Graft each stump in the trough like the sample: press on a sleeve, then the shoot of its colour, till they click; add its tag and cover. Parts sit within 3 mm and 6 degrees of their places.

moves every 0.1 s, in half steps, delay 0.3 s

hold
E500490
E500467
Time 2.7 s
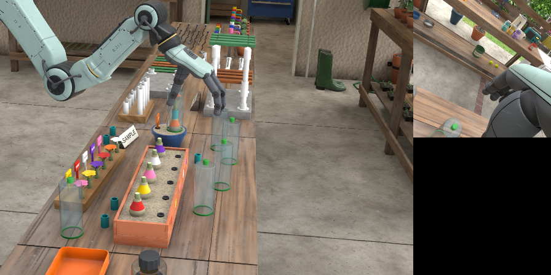C522 R501623617500600500597500475115t519487648i527625649m505626650r484626645e409620644

E500442
E500429
E500439
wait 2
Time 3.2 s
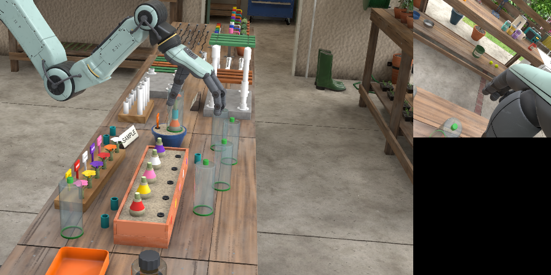C522 R501623617500600500597500475115t519487648i527625649m505626650r484626645e409620644

hold
hold
hold
hold
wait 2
Ri501500500r500492501
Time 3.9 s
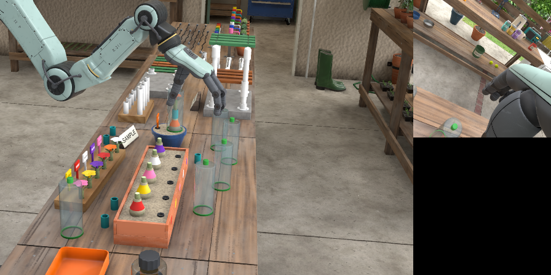C522 R501623617500600500597500475115t519487648i527625649m505626650r484626645e409620644

Ri502500500m501500500r500462497
Ri503500500m502500500r502429468
Rm503500500r502438444
Rr504469443
Rr501494467
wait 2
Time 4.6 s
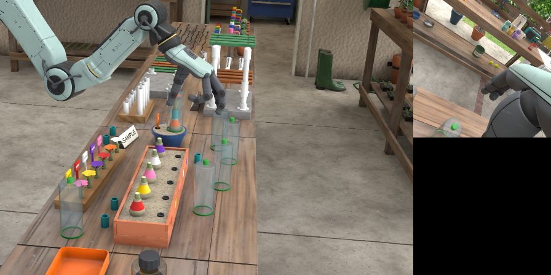C522 R501623617500600500597500475115t519487647i530625649m508626650r486550601e409620644

R498492498500502500500t500501500m500499500
R493486497500504500500
R489494494498510500500
R480510490498518500500t500505501i500496501m500498500
R468524484496526501500t500509501i500492501m500495500
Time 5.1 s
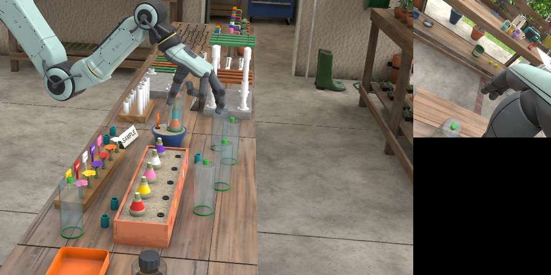C522 R501622617500600500597500474115t520488648i530625649m508625650r486549580e409620644

R459534478494532501500t500511501i500490501m500492500
R456540476494536501500t500511500i500490500m500490500
R456542476494538501500t500511500i500490500m500490500
R457542478495536503500t500511500i500490500m500490500
R457542478495536503500t500511500i500490500m500490500
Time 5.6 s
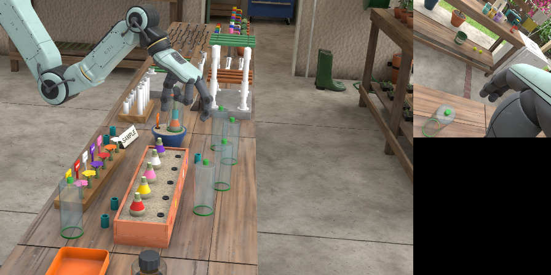C522 R493628613499600497588499453099t520499649i530615650m508618650r486549580e404624647

R456542476495536503500t500511500i500490500m500489500
R456542476495536505500t500510500i500490500m500489500
R456542476495538505500t500510500i500490500m500489500
R458542476497538505500t500508500i500490500m500489500
R458542476497536505500t500508500i500490500m500489500
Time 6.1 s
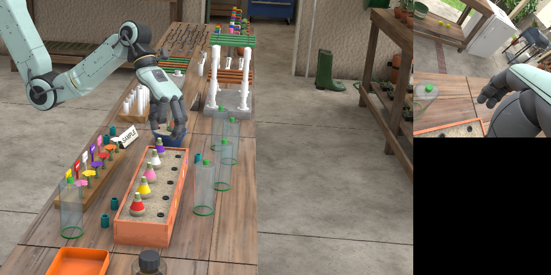C522 R481639606496600493566498425064t520516649i530598650m508601650r486549580e393631652

R458542474495536505500t500508500m500489500
R456544474495536505500t500502500i500494500m500495500
R456542476497536505500t500503500m500496500
R456544476497538505500t500504499i500496499m500497499r500500499
R458548474497538507500t501518495i499490497m500491497r500500497
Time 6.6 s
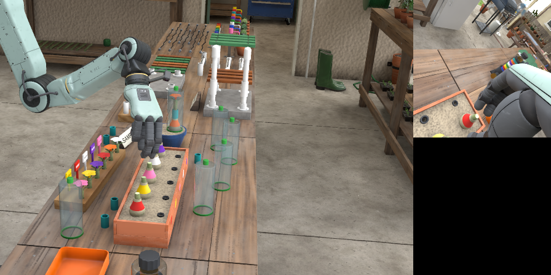C522 R470650599490599493539497408038t520528649i530584650m508585650r486549580e388634654

R458554474497536507500t500501500i501500500m500499500r500499500
R458558476499536506500i501503501m500502501r500500501
R456568476499536504500
R460574475499534504500
R472570483499522504500
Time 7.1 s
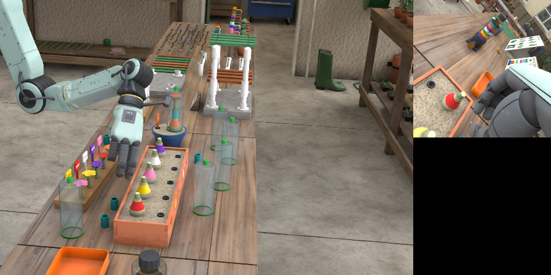C522 R458663592483598495504496400017t520539646i530576649m508577648r486548578e385634654

R488554492498512502500
R496530499
hold
hold
hold
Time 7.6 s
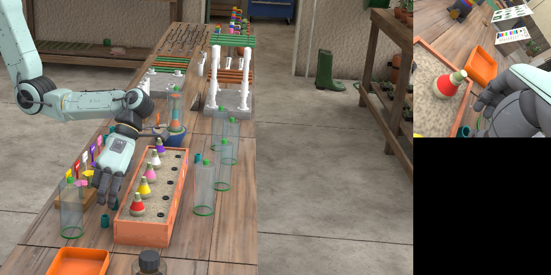C522 R449682587478598499479495402029t520532649i531580650m508580650r486549580e385634652

R500518498
R500540498
R500552498502500500500
R500554500
R500550500
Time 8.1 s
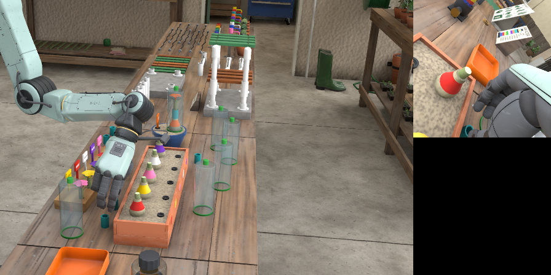C522 R449684587479598499479494402029t520532649i531580650m508580650r486549580e385634652

R500544500t500502500i500498500m500499500
R500528500t500505500i500494500m500496500
R502516502
Rt502505500i500494500m500496500
Rt502504500i500494499m500496500
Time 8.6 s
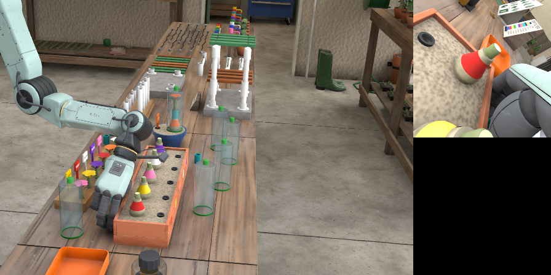C522 R448697587479598500479495402029t518532648i531580650m508580650r486549580e385634652

Rt503504500i500494499m500496500
Rt503504500i500494500m500495500
R506504499499500504500t502500500m500501500
Ri500495500m500501500
R506502501i500494500
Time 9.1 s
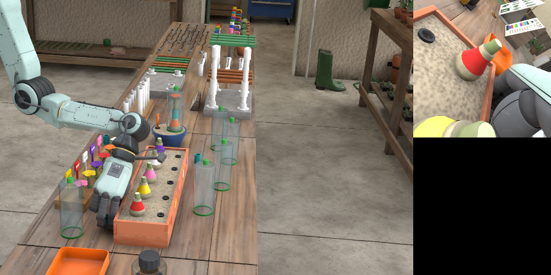C522 R448699587481598500479496402016t517537649i531570650m508574650r486549580e383635652

R507484505501500504500t503501500i500497500m500499500
R508462509501496504500t503510498i499495498m500495498r500500498
R509444525500486502500t503519495i498493496m499490496r500500496
R509442543500474502500t502523492i498491495m499488495
R507454554500468502500t501519494i499494498m499487495r500500496
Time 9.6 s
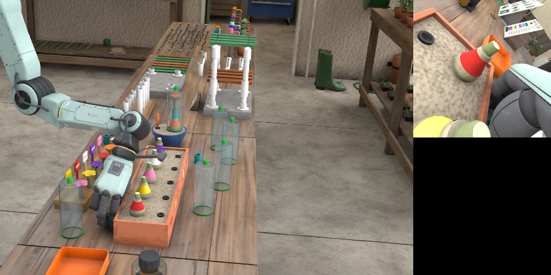C522 R448696587480598499480495402013t519537648i531564650m508574650r486549580e383635653

R505466558500464500500t499515495i499496499r500500497
R508474560500462500500m500487494r500500497
R506476562500462500500t498516494i499495498m500486494r500501497
R506478560500464500500r500501497
R506478560500464500500
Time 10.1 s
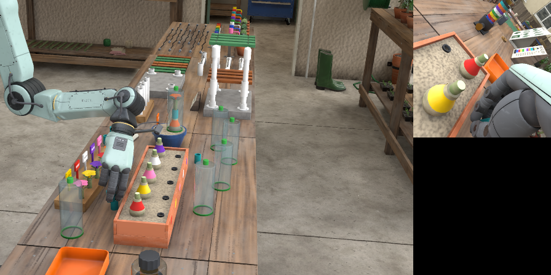C522 R450685598480598494504495400002t522545647i529559648m507573650r486549574e375638659

R508478560502464500500i499495498r500501497
R509480557502464500500
R513480555502464498500
R519478553502464498500t497517494m499486494r500501498
R525478552502464500500
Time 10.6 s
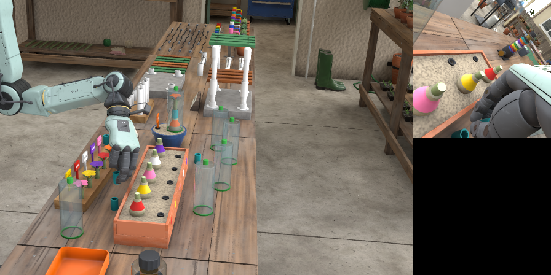C522 R452678616484598487541494409002t522544647i529558648m508573650r486550569e363641665

R530478549502464500500
R532480547502464500500
R536478546502464500500
R536478546502464500500
R536478546502464498500
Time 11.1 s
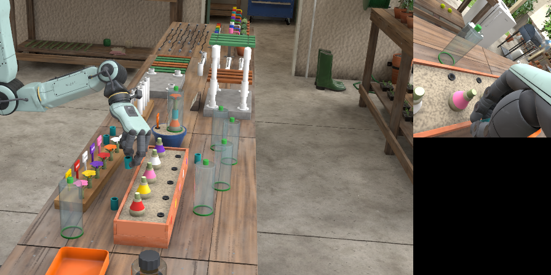C522 R459672630490598483570494429002t521544648i529557647m508573650r486551567e358641666

R536478546502464498500
R535480544502464500500
R533482542502464500500t496517494
R530484539502468498500
R524492530502476498500
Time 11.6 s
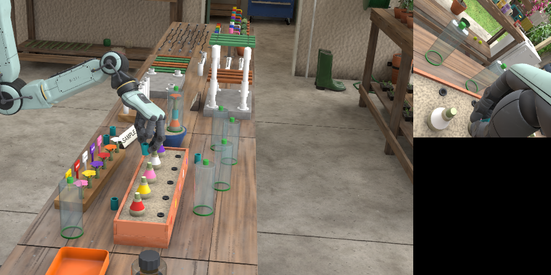C522 R469666643497598481590494457002t521544648i529557647m508573650r486551567e361641667

R514502520502486500500
R505506507502494500500t496514495i499497499
R502502502500498500500t495507497i500500501m500490496
Rt496505499i500501501m500491497
Rt496506498
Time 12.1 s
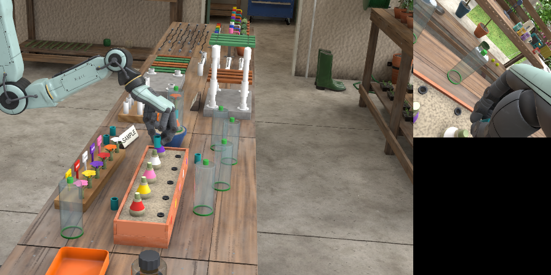C522 R475664652502598482598494479002t520544648i529557647m508573650r486551567e364640667

Rm500492497
R496504503498500502500t498509497
R493506507497500505500
R494508511497500507500
R494508511495500507500
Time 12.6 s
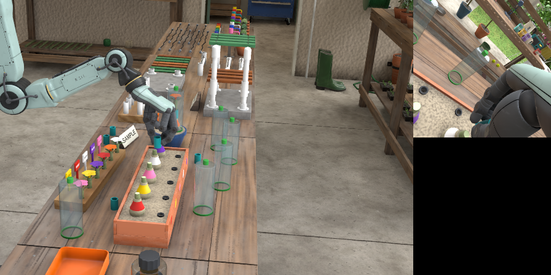C522 R476664652502598481598494479005t517541648i529558648m508572650r486551567e364640667

R494508511495500507500
R494506509497500507500t500509498
R497504507
R498502502498500500500
hold
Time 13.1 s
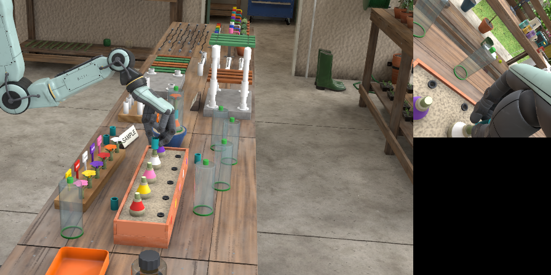C522 R473666654495597478598500479005t517541648i529558649m509572650r486551567e365640667

hold
R502502502
R504508501
R502512502
R500514500
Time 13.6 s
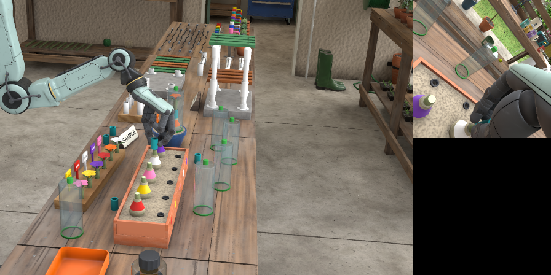C522 R473667655495597476598500479005t518541649i529558649m509572650r486551567e365640667

R500514500
R500512500
R500508500
hold
Rt501509498
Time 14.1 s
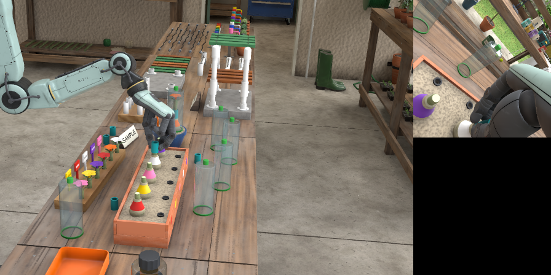C522 R474670655495597477598500479005t518541649i529558649m509572650r486551567e365640667

hold
hold
Rt500510497m499491497
R500498500t500508497i500499499m499492497
Rt500503499i500499500m500497499
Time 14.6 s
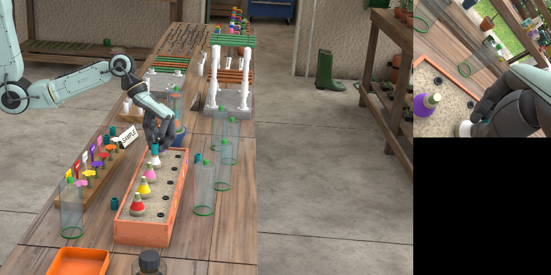C522 R474671655495597477598500479004t519542649i529558649m509572650r486551567e364640667

Rt500499500i500501500m500500499
Rm500501499
Rt500499500i500502500m500501500
Rt500499500i500502500m500501500
Rt500497500i500504500m500503500
